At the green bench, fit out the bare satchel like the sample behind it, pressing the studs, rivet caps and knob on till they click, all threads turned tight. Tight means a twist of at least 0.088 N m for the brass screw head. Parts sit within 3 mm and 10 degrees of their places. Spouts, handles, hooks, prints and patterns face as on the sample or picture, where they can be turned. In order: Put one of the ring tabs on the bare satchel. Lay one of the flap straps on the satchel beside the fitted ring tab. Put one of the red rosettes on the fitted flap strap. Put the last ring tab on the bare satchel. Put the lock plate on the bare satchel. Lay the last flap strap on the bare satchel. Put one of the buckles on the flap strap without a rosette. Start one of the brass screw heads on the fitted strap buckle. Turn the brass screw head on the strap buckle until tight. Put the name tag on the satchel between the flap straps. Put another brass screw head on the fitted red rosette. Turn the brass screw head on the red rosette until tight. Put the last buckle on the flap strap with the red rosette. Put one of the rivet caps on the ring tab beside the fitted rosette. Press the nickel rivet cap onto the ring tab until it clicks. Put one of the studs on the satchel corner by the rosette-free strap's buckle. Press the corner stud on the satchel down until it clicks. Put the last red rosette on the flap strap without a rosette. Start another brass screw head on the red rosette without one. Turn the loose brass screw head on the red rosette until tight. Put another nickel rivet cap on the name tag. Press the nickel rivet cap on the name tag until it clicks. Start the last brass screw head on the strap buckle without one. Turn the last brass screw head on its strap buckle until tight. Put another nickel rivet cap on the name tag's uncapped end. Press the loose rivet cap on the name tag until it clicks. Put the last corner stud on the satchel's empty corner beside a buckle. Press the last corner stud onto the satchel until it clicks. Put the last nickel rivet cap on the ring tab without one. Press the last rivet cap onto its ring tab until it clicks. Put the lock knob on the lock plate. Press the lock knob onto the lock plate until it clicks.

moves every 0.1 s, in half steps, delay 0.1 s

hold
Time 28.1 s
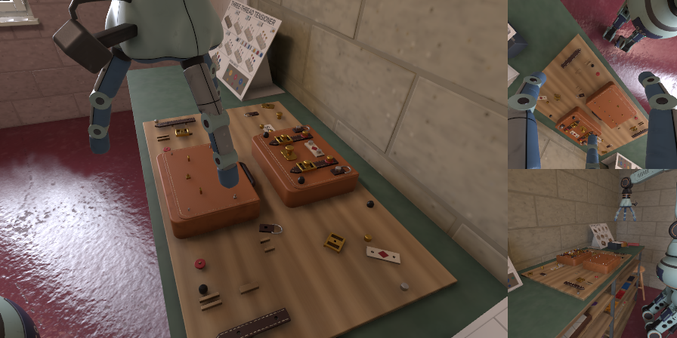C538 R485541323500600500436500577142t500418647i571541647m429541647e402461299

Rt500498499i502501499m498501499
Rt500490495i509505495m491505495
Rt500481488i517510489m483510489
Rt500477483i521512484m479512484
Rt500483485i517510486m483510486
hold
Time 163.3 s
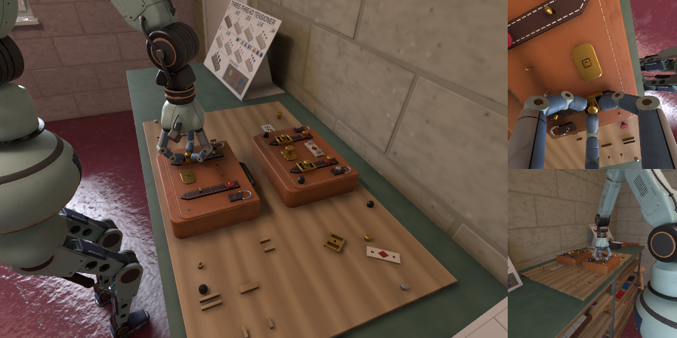C538 R467604396499600500413500549020t500483633i516509633m484509633e411477413

hold
R500500500500500500500
Rt500505500i495497500m504497500
R500500500500506500500
R500500500500514500500t500505500i495497500m505497500
R500500500500522500500t500504500i499499500m505498500
R500500500500528500500t500501499i497498498m503499498
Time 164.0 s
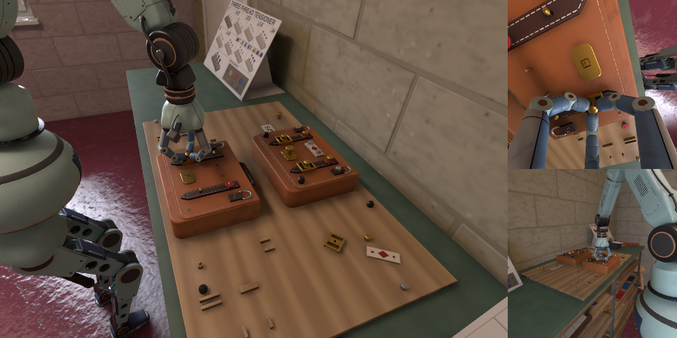C538 R467604396499600500416500555011t500487633i512507634m488507633e411477413

R500500500500542500500t500504497i493496495m506496495
R500500500500560500500t500505495i491495493m507495493
R500500500500580500500
R500500500500596500500
R500498500500604500500t500506496i491495493m508495494
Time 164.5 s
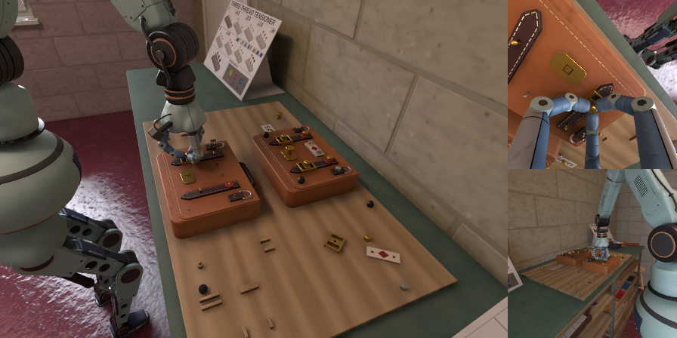C538 R467605396499600500450500586009t500488632i511507633m489506632e411477413

R500498500500604500500i490494493m509495494
R500498500500606500500t500507495i489494492
R500498500500606500500
R500498500500604500500
R500498500500604500500
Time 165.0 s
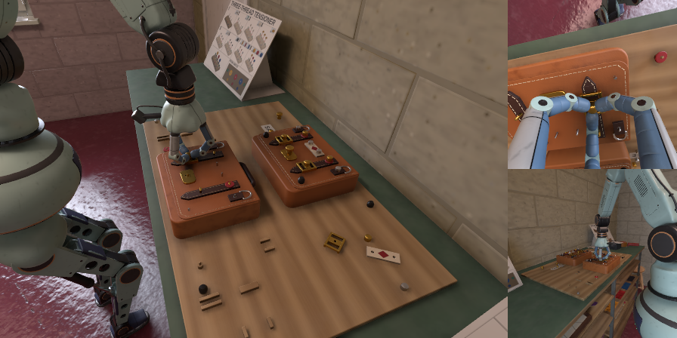C538 R467605396500600500543500590009t500488632i511506632m489506632e411477413

R500498500500604500500
R500498500500606500500
R500498500500604500500
R500498500500604500500
R500498500500606500500
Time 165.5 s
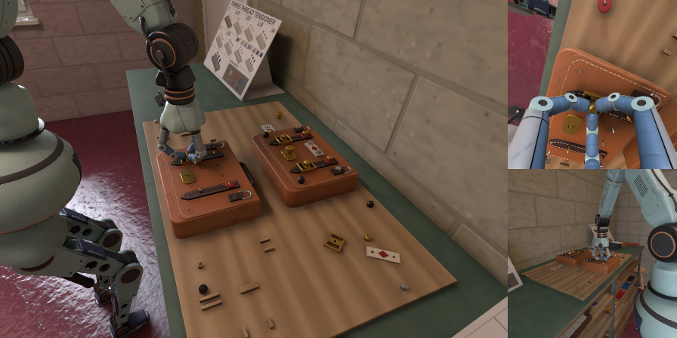C538 R467605396500600500599500516009t500488632i511506632m489506632e411477413

R500498500500604500500
R500498500500604500500
R500498500500604500500
R500498500500606500500
R500498500500606500500
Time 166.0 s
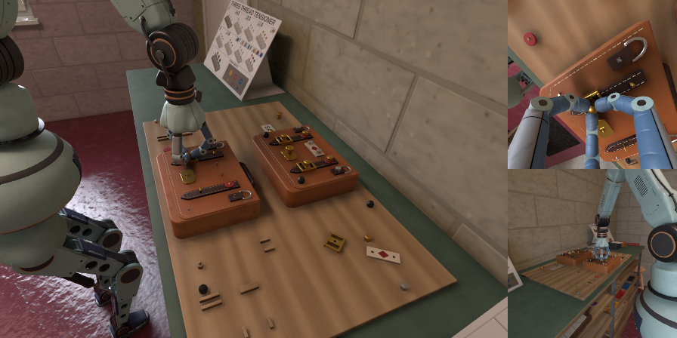C538 R467605396499600500561500421009t500488632i511506632m489506632e411477413

R500498500500606500500
R500498500500604500500
R500498500500604500500
R500498500500606500500
R500498500498604499500
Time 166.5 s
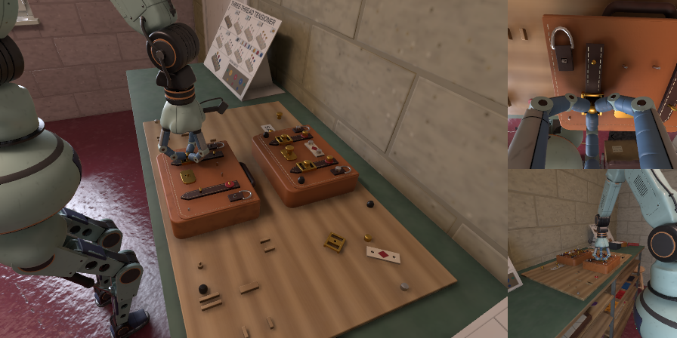C538 R467605396499600500467500405009t500488632i511506632m489506632e411477413

R500498500498604499500m509494493
R500498500500604500500
R500498500500606500500
R500498500500604500500
R500498500500596500500
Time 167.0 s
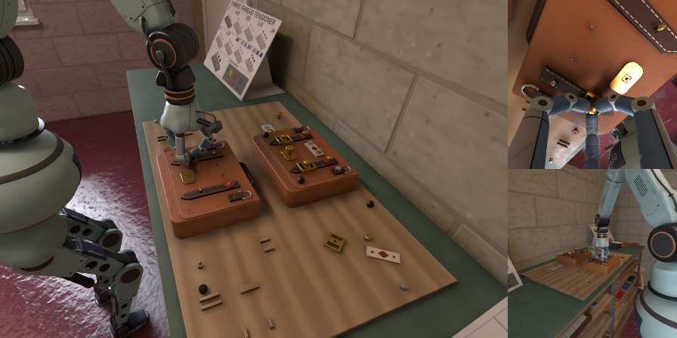C538 R467605396499600500404499474009t500488632i511507632m489506632e411477413

R500498500500562500500
hold
Rt500506496i492494494m507495494
Rt500504497i494495496m506496496
Rt500503498i495496497m505497497
R500498500500494500500t500501499i498499499m502499499
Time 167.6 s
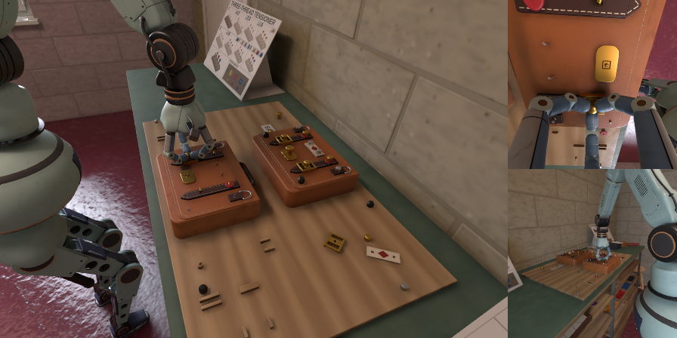C538 R467605396499600500401499510009t500487632i511506632m489506632e411477413

R500498500500484500500t500499500i501501500m499501500
R500500500500468500500t500497500i503502500m498502500
R500500500500450500500t500496499i503502499m497502499
R500500500500426500500
R500500500500404500500t500499500i502501500m498501500
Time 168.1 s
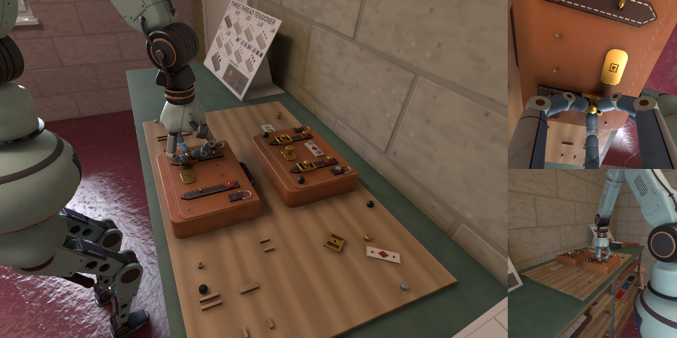C538 R467605396499600500401499487015t500484632i513508633m487507632e411477413

R500500500500394500500t500500501
R500500500500394500500t500500501m499501501
R500500500500392500500i501500500
R500500500500392500500t500499500
R500500500500392500500
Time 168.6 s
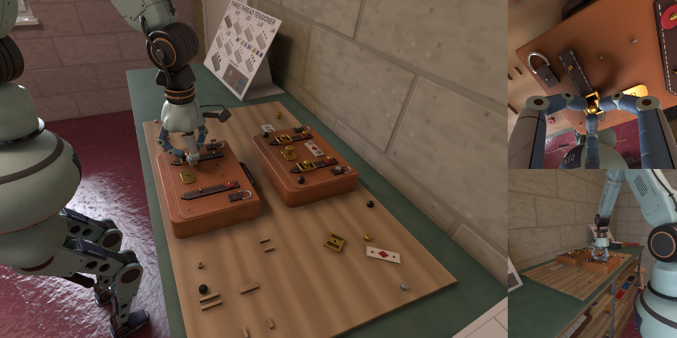C538 R467604396500600499462499408019t500483632i515509632m485509633e411477413

R500500500500392500500
R500500500502392501500
R500500500502392501500
R500502500500392500500
R500502500500392500500
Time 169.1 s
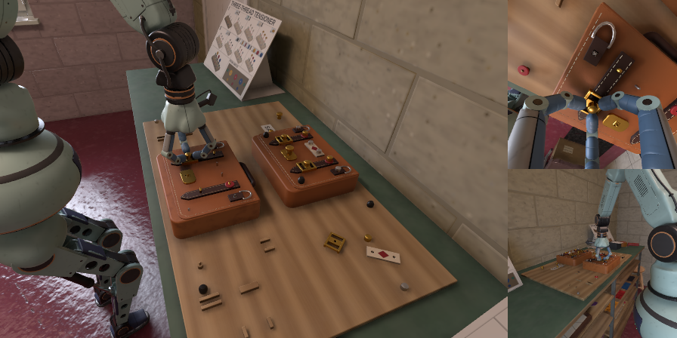C538 R467604396499600500549500413020t500482632i516509632m484509633e411477413

R500500500500394500500
R500500500500392500500
R500500500500390500500
R500500500500392500500
R500500500500392500500
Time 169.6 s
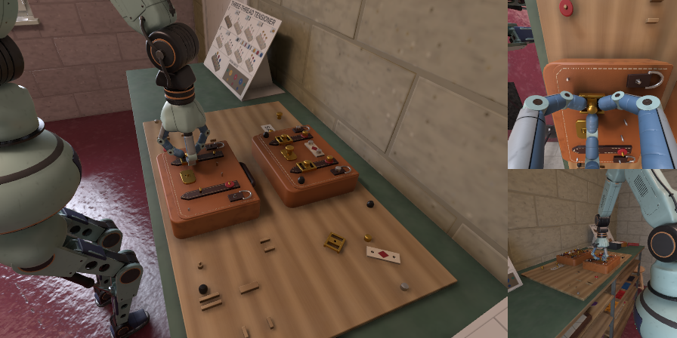C538 R467605396500600500600500494020t500482632i516509632m485509633e411477413

R500500500500394500500
R500500500500394500500
R500500500500392500500
R500500500500392500500
R500500500500392500500
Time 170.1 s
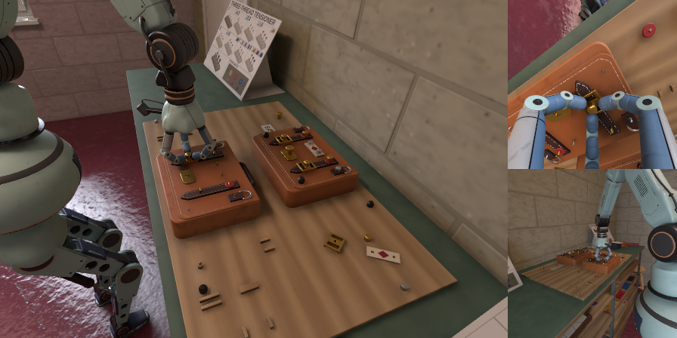C538 R467605396500600500550500587020t500482632i516509632m485509633e411477413

R500500500500392500500
R500500500500392500500
R500500500500394500500
R500502500498392499500
R500502500498392499500
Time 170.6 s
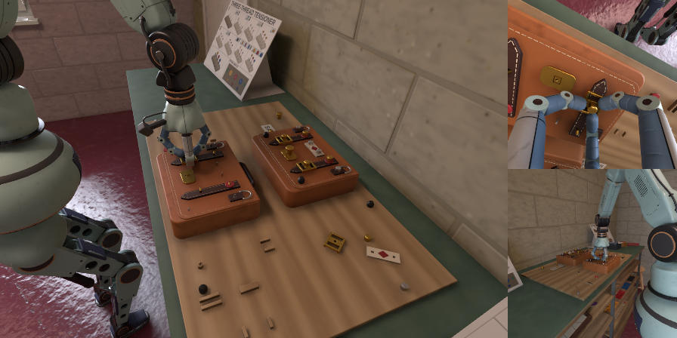C538 R467605396499600500454500589020t500482632i516509632m485509633e411477413

R500500500500398500500
R500500500500436500500
R500500500500478500500
R500500500500496500500
hold
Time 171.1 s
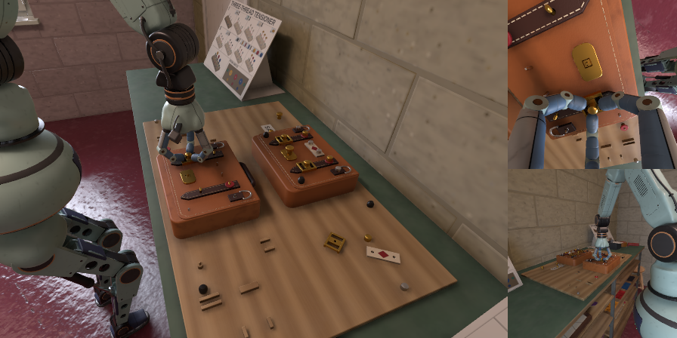C538 R467605396500600500413500549020t500482632i516509632m484509633e411477413

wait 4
R500502500
hold
hold
R500500500500506500500t500505500i496498500m504498500
R500500500500514500500
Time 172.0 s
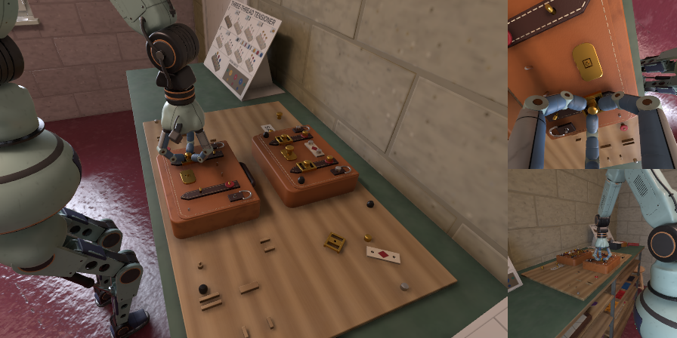C538 R467605396500600500413500550018t500483632i515509632m485508633e411477413

R500500500500520500500t500505500i496497500m504498500
R500500500500528500500t500504500i496497500m504498500
R500500500500544500500t500499500i499499500m501499500
R500502500500560500500t500503497i494497495m506496495
R500502500500580500500t500508494i489494491m511493491
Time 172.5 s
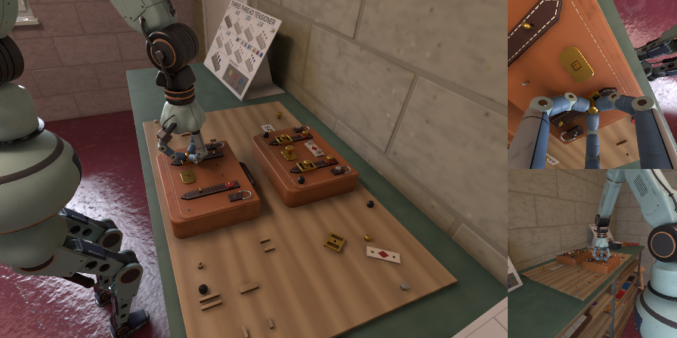C538 R467605396500600500431500573011t500486633i512507633m489507633e411477413

R500500500500596500500t500511492i486493488m514492488
R500500500500602500500t500510494i486493490
R500498500500604500500t500509494
R500498500500606500500m512492490
R502498501500606500500i487494490
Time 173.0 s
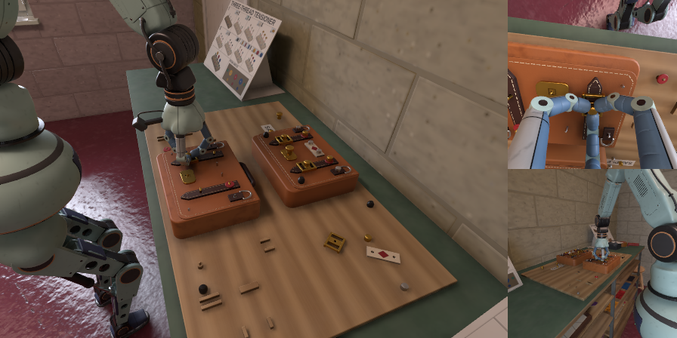C538 R467605396500600500514500599008t500488631i511505631m490506631e411477413

R502498501500606500500
R500498500500604500500
R500498500500606500500
R502498501500604500500
R502498501500604500500
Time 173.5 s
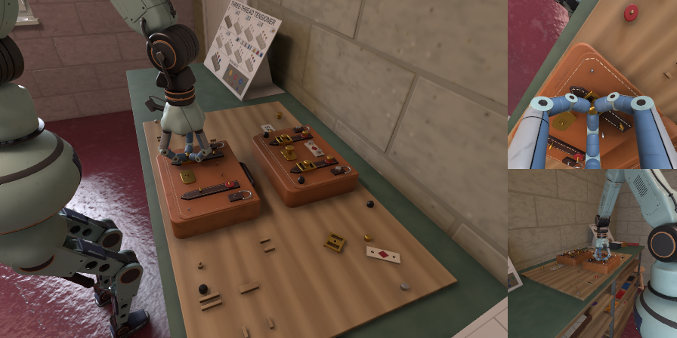C538 R467605396499600500594501534008t500488631i511505631m490507631e411477413

R500498500500606500500i486496490m512491490
R500498500500606500500
R502498501500604500500
R502498501500604500500
R500498500500606500500
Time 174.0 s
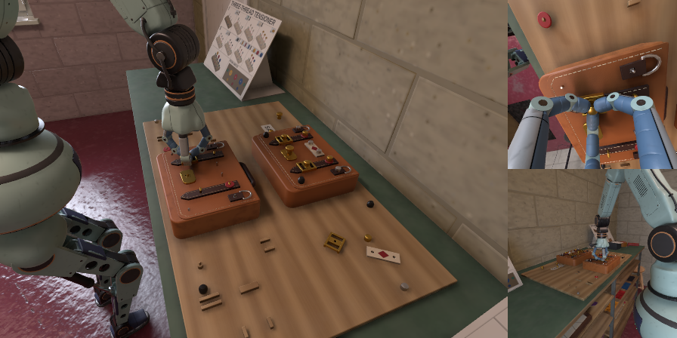C538 R467605396499600500581501441008t500488631i511505631m490507631e411477413

R500498500500606500500
R500498500500604500500m511490490
R500498500498604499500
R500498500498604499500
R500498500501606498500
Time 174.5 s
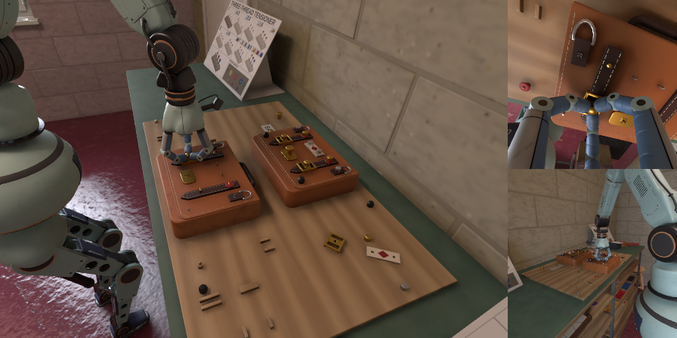C538 R467605396499600499507499400008t500488631i511505631m490507632e411477413

R500498500501606498500
R500498500500606500500
R500498500500600500500
R500498500500576500500
R500498500500552500500i486497490m511489490
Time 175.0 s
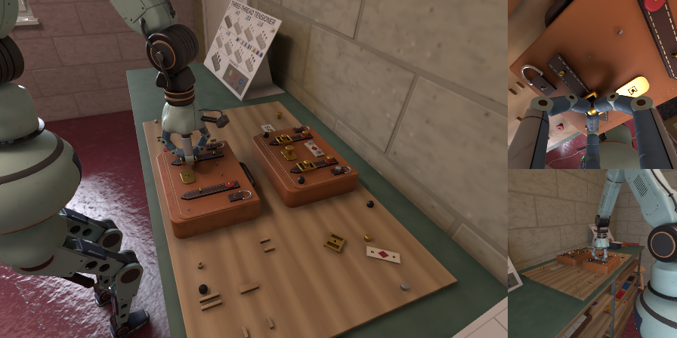C538 R467605396500600500420500440008t500488631i511505631m490507631e411477413

R500498500500538500500
R500500500500494500500
hold
hold
hold
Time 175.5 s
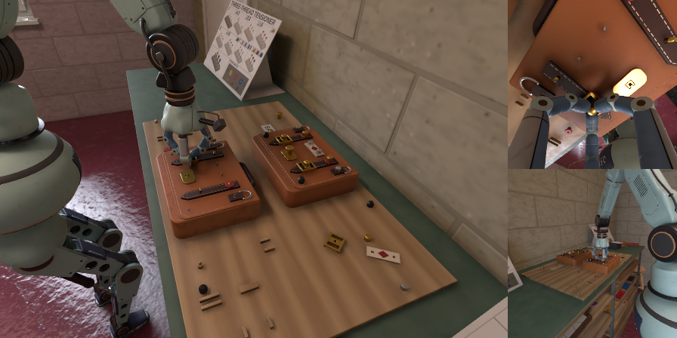C538 R467605396500600500417500444008t500488631i510506631m489506632e411477413

hold
R499500502500492500500t500506496i490497493m509492493
R499500502500484500500t500502499i496499498m503497498
R499500502500468500500t500499500i501500500m499500500
R499500502500452500500t500497500i503501500m498502500
R500500500500440500500t500496500i503501500m497502500
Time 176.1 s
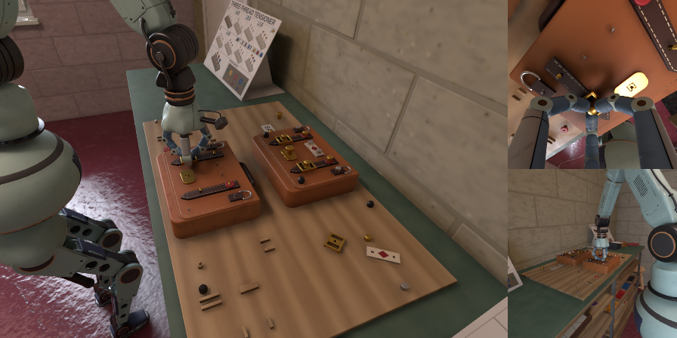C538 R467605396500600500425500434010t500487632i511507632m488505632e411477413

R500500500500430500500m498502500
R500500500500426500500i502500500
R500500500500426500500
R500498500500426500500
R500498500500432500500
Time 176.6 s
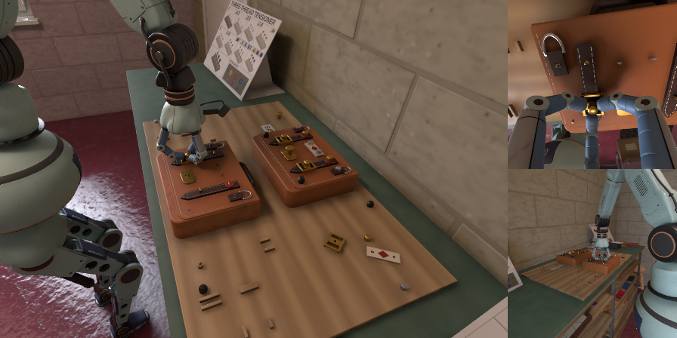C538 R467605396500600500486500401017t500483632i514508632m486507632e411477413

R500500500500456500500m499501500
Ri501501500
Rt500499501i501501501m499501501
hold
Rt500504501i496498501m504498501
R500500500500504500500t500505500
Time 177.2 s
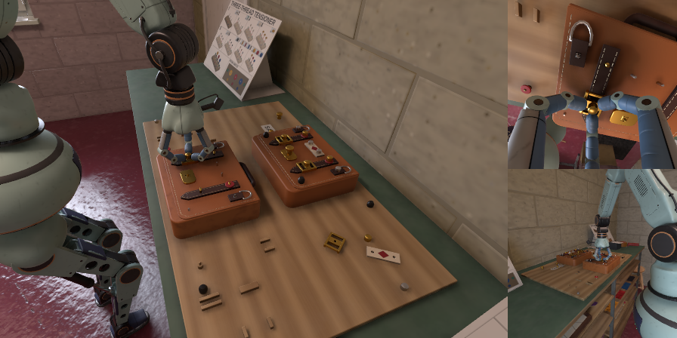C538 R467605396500600500512500401019t500483632i515509632m485509632e411477413

R500500500500506500500t500505500i496497500m504498500
R500500500500510500500t500505500
R500500500500516500500t500503497i495497496m505497496
R500502500500526500500t500509492i486492488m514492488
R501502498500536500500t500515487i478488479m521487480
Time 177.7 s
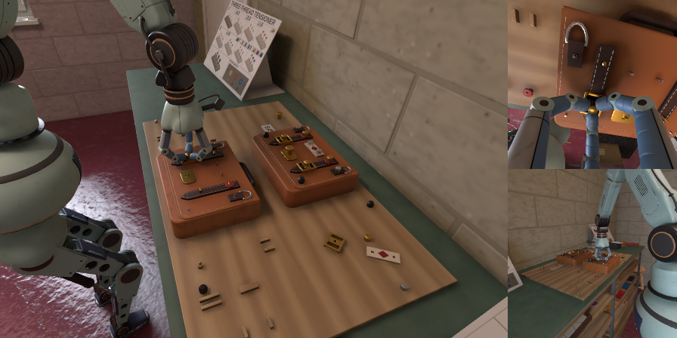C538 R467605396500600500502500400010t500488632i512507633m489507632e411477413

R501498498500548500500t500516487i477487478m522487479
R500498500500556500500i477488479
R500498500500558500500
R500498500500560500500
R500498500500560500500
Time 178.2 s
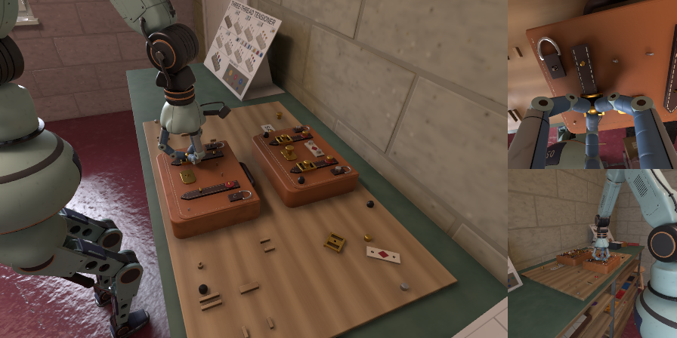C538 R467605396500600500455500411008t500488632i511506632m489506632e411477413

R500498500500558500500
R500498500500560500500
R500498500500560500500
R500498500500558500500
R500498500500560500500
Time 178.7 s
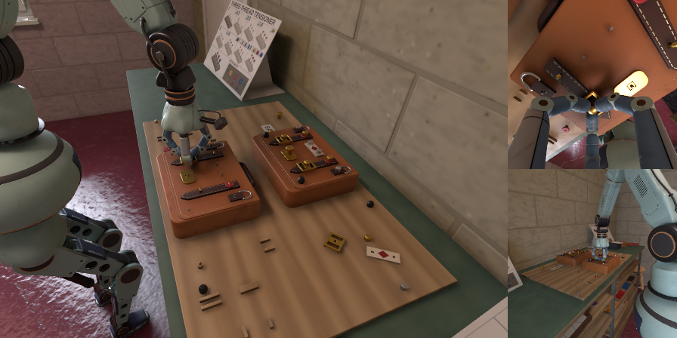C538 R467605396500600500418500443008t500488632i511506632m489506632e411477413

R500498500500560500500
R498498499500560500500
R498498499500560500500
R500498500500554500500
R500498500500534500500
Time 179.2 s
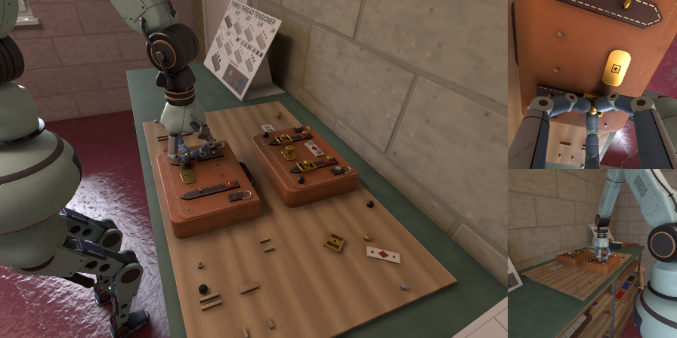C538 R467605396500600500400500500008t500488632i511506632m489506632e411477413

hold
R498498499500502500500
hold
Rt500512490i481491484m518490485
R500498500500494500500t500504497i493497496m507496496
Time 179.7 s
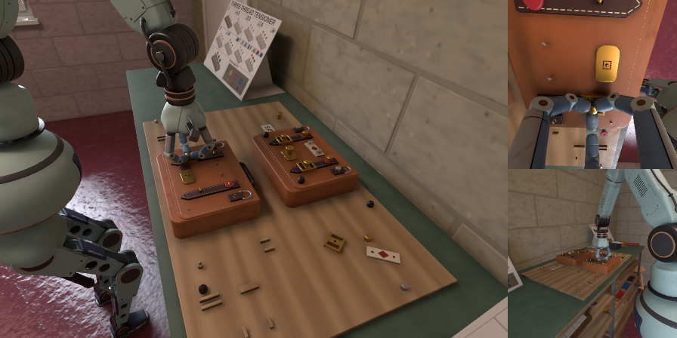C538 R467605396500600500401500511008t500488632i511506632m489506632e411477413

R500498500500484500500t500499500i501500500m499500500
R500498500500468500500t500497500i503501500m497502500
R500500500500450500500t500496500i504502500m496503500
R500500500500426500500
R500500500500404500500t500498500
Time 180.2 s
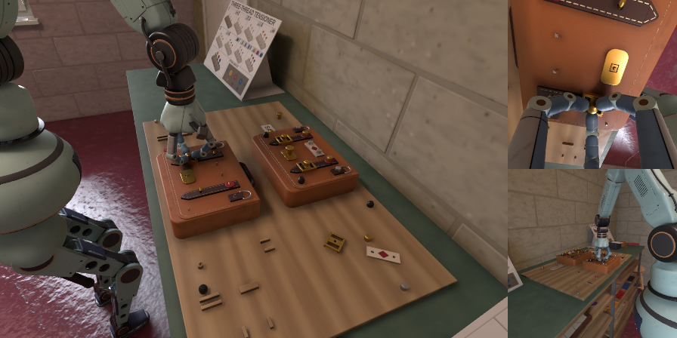C538 R467605396499600500402499481016t500484632i514507632m486508632e411477413

R500500500500394500500
R500500500500392500500t500499500
R500500500500394500500i500501500
R500500500501394498500
R500500500501392498500t500499501
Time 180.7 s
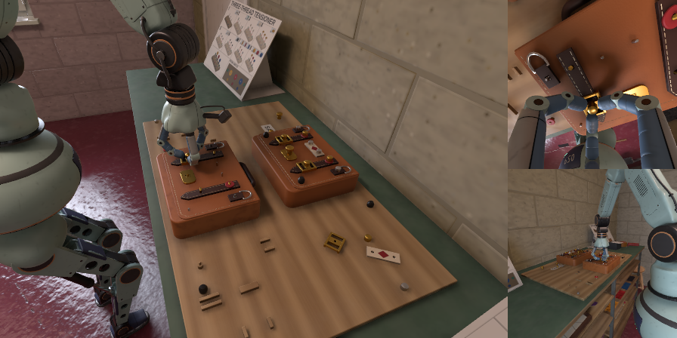C538 R467605396499600500452499412019t500483632i515508633m485509632e411477413

R498500499500392500500
R500500500500394500500
R500500500500392500500
R500500500500392500500
R500500500500392500500
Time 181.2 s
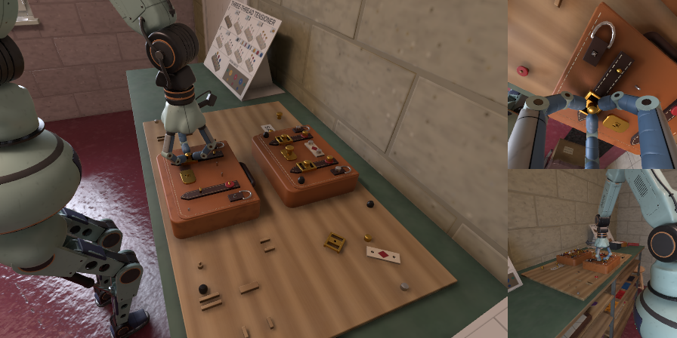C538 R467605396500600500549500413019t500482633i515509633m485509632e411477413

R500500500500392500500
R500500500500392500500
R500500500500392500500
R500500500500392500500
R500500500498392499500
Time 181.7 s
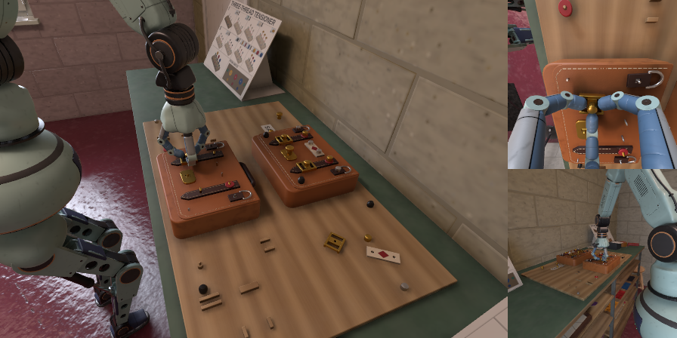C538 R467605396500600500600500504019t500482633i515509633m485509632e411477413

R500500500498392499500
R500500500500390500500
R500500500500394500500
R500500500500394500500
R500500500500392500500
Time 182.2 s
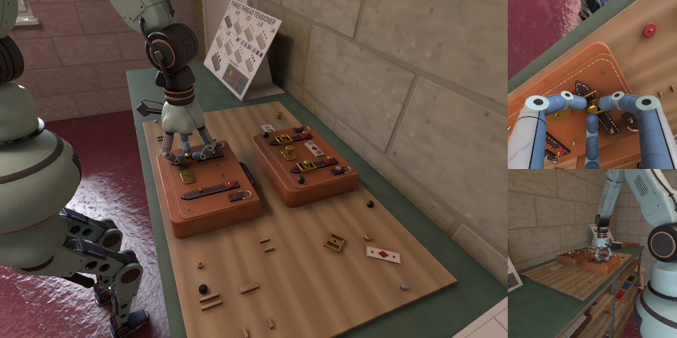C538 R467605396500600500559500581019t500482633i515509633m485509632e411477413

R500500500500392500500
R500500500498392499500
R500500500498394499500
R499500502500394500500
R500500500500392500500
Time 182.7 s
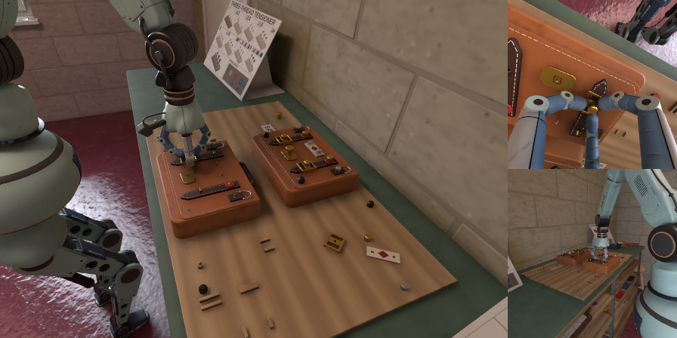C538 R467605396500600500463500593019t500482633i515509633m485509632e411477413

R500500500500400500500
R500500500500436500500
hold
hold
hold
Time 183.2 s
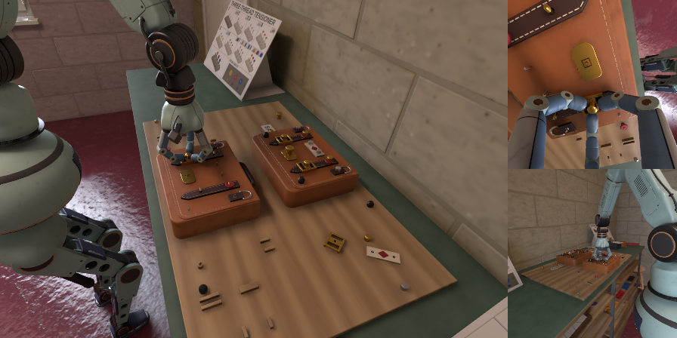C538 R467605396500600500413500549019t500482633i515509633m485509632e411477413

R500500500500506500500t500505500i496497500m504498500
R500502500500514500500
R500502500500520500500t500505500i496497500m504498500
R500500500500528500500t500505500i499500500m504498500
R500500500500544500500t500501498i497499498m502499498
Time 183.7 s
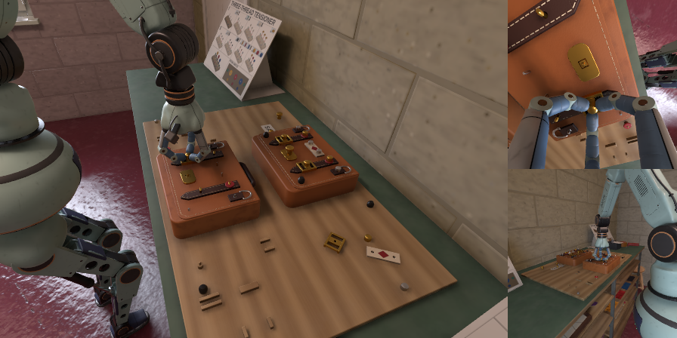C538 R467605396500600500419500559011t500487633i512507633m488507633e411477413

R500502500500560500500t500505496i491495494m508495494
R499502502500580500500t500509493i486492489m513492489
R500500500500596500500t500510493i485492488m514492489
R500498500500604500500m513492490
R500498500500604500500m512492490
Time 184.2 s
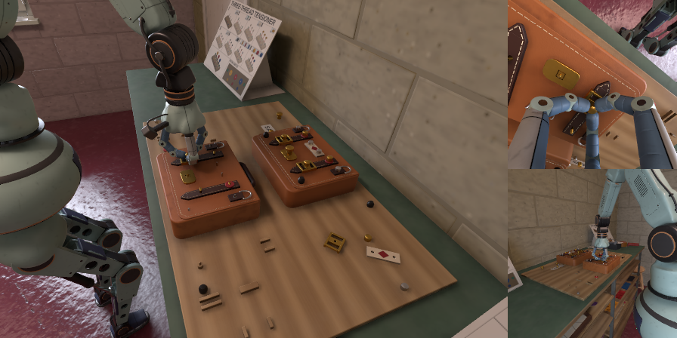C538 R467605396500600500477500597009t500488632i511506632m490506632e411477413

R500498500500604500500
R500498500500606500500
R500498500500606500500
R499498502502606501500
R499498502502606501500
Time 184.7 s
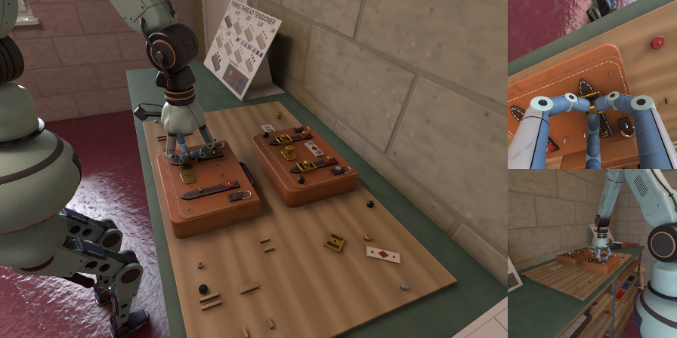C538 R467605396500600500560500580009t500488632i512504632m491507632e411477413

R499498502500604500500
R500498500500604500500i484497489m510489490
R500498500500606500500
R500500500500606500500i483499489m510486489
R500500500500606500500
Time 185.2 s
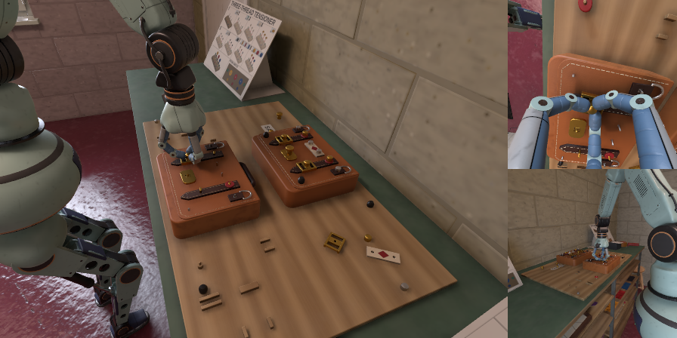C538 R467605396500600500600500496009t500488632i513502632m491510632e411477413

R500500500500606500500i483500490m508484490
R500500500500492500500i483501490m507482489
hold
Ri485502491m508481489
hold
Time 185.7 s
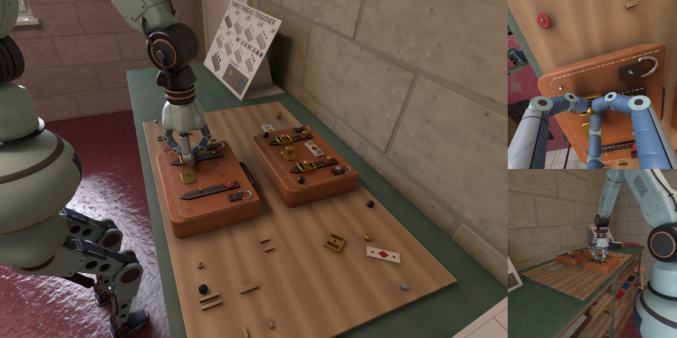C538 R468605397500600500592500461009t500487632i509503631m490511632e411477413

Rt500511492m509481488
R498502496500498500500t500509493i489500493m510486489
R496502495500494500500t500504497i495500497m504494496
R495500494502486501500t500499500i501500500m499500500
R495500494502472501500t500497500i502501500m497501500
R496502495500458500500t500495500i503502500m495502500
